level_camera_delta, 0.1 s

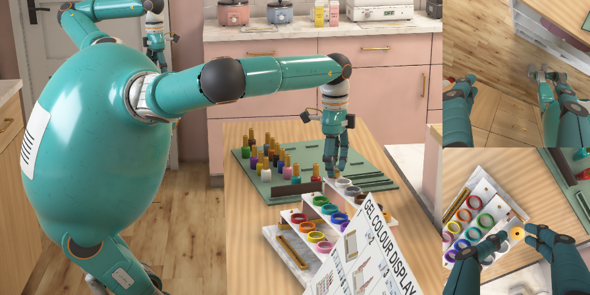R 240 592 1458, 1 100 1, 43 -1 90, 28, tips 0 -23 145, 12 22 147, -12 22 146. L -229 532 2169, 0 100 0, 42 0 -91, 126, tips 0 75 145, 12 -74 147, -12 -74 147. Base. Camera 750, -1 34 94, 100 4 0

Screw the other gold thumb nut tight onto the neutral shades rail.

R501500500500442500499t500500500i500500500m500500500 L500500500 B500500500
